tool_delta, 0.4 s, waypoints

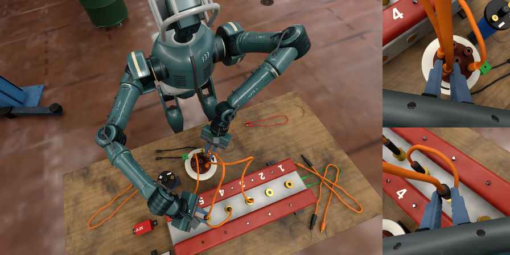R -5 718 -14, 59 78 -21, -34 0 -94, 15. L 23 729 219, -29 81 -50, -86 1 51, 14. Base. Camera 1711, -6 90 43, 100 7 0

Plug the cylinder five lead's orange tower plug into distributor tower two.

R491501517499500501485 L493500510500501500487 B500500500
